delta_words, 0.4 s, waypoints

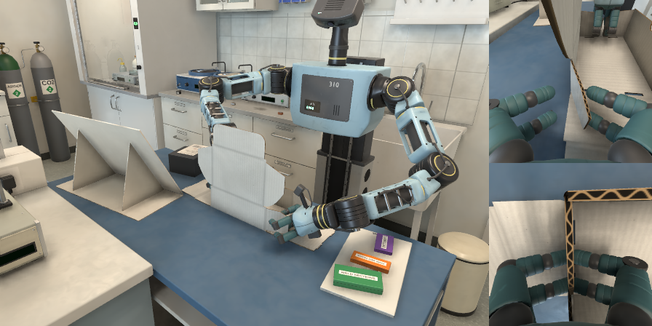R -61 526 984, -1 100 -1, 75 0 -66, 0, tips 19 -6 107, 19 7 107, -19 6 103, -19 -6 103. L 83 498 783, -75 46 47, 55 5 84, 34, tips 19 25 109, 19 -25 109, -19 -25 109, -19 25 109. Base. Camera 1407, 0 38 93, 100 -1 0

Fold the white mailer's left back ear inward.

R up 5 away 3 tipaway 1 tipright 1t500506496i500490494m500491498r500508499 L right 45 up 26 near 27 tipnear 2 cw 3 tipleft 1 close 1t500500500i500499500m500499500r500500500 B500500500
